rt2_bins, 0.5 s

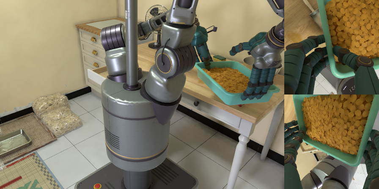R 357 -342 1053, 29 51 -81, -39 -71 -59, 202, tips 0 -118 231, 37 122 231, 0 121 231, -37 119 232. L 488 -70 974, 24 -37 -90, -66 -74 13, 0, tips 0 17 230, 37 -25 238, 0 -9 234, -37 -3 233. Camera -660 -755 1491, 59 64 -49, 74 -68 0

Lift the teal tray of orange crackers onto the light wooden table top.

0 190 196 134 128 128 145 8 128 128 128 128 128 128 128 128 128 128 128 128 171 203 134 130 125 148 255 128 128 128 128 128 128 128 128 128 128 128 128
